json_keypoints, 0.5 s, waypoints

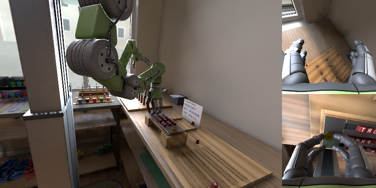R 390 50 102, 0 0 -100, 16 -99 0, 22, tips 18 -18 147, 18 19 147, -18 18 146, -18 -18 146. L 499 572 352, 59 52 -62, 78 -57 26, 126, tips 18 74 147, 18 -74 147, -18 -74 147, -18 74 147. Base. Camera 26 -619 425, 36 89 -27, 93 -36 5
{"right": {"points": [390.4, 49.3, 222.4, 386.8, 70.1, 102.4, 393.6, 29.0, 102.3], "thumb": [18.5, -18.4, 147.0], "index": [18.4, 19.3, 146.9], "middle": [-18.4, 17.6, 146.1], "ring": [-18.4, -17.7, 146.1]}, "left": {"points": [427.9, 509.6, 425.9, 555.4, 530.4, 370.6, 441.7, 614.1, 332.9], "thumb": [18.4, 74.0, 146.6], "index": [18.4, -74.1, 146.5], "middle": [-18.4, -74.1, 146.5], "ring": [-18.4, 74.1, 146.5]}, "base": [0.0, 0.0, 0.000]}

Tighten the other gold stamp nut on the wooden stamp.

{"right": {"points": [392.3, 60.5, 222.2, 398.3, 71.3, 102.2, 387.0, 50.2, 102.1], "thumb": [18.5, 0.8, 138.8], "index": [18.4, -7.2, 134.6], "middle": [-18.4, -6.4, 135.0], "ring": [-18.4, 6.4, 135.0]}, "left": {"points": [428.0, 509.8, 425.9, 555.4, 530.5, 370.5, 441.7, 614.1, 332.8]}}
